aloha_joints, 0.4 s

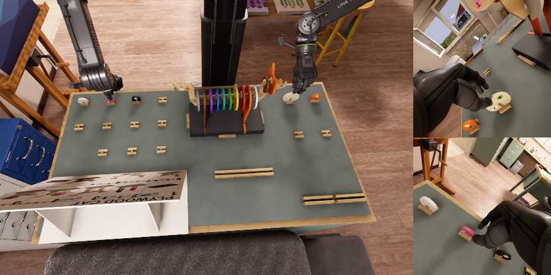R joints 76 43 -128 62 105 -76 -166, 430 -419 57, 10 -13 -99, -99 -10 -9, 6, tips 13 26 105, 13 53 105, 5 37 63, -8 34 55, -18 33 51. L joints 45 65 -101 122 -14 -63 106, 398 247 87, 18 2 -98, -98 -9 -19, 16, tips 13 -25 105, 20 -53 106, 5 -53 106, -8 -34 55, -19 -34 49. Torso joints 911. Base. Camera 931 -64 710, -46 0 -89, -3 100 1
[0.788, 1.127, -1.769, 2.125, -0.245, -1.092, 1.848, 0.19, 0.013, -0.025, 0.105, 0.020, -0.053, 0.106, 0.005, -0.053, 0.106, -0.008, -0.034, 0.055, -0.019, -0.034, 0.049, 1.330, 0.750, -2.242, 1.083, 1.828, -1.325, -2.902, 0.08, 0.013, 0.026, 0.105, 0.013, 0.053, 0.105, 0.005, 0.037, 0.063, -0.008, 0.034, 0.055, -0.018, 0.033, 0.051, 0.911, 0.000, 0.000, 0.000]

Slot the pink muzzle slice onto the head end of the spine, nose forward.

[0.788, 1.127, -1.769, 2.125, -0.245, -1.092, 1.848, 0.19, 0.013, -0.026, 0.105, 0.020, -0.053, 0.106, 0.005, -0.053, 0.106, -0.008, -0.034, 0.055, -0.018, -0.034, 0.049, 1.256, 0.707, -2.217, 0.970, 1.847, -1.310, -2.962, 0.08, 0.013, 0.026, 0.105, 0.013, 0.053, 0.106, 0.005, 0.036, 0.063, -0.009, 0.034, 0.056, -0.018, 0.033, 0.051, 0.911, 0.000, 0.000, 0.000]
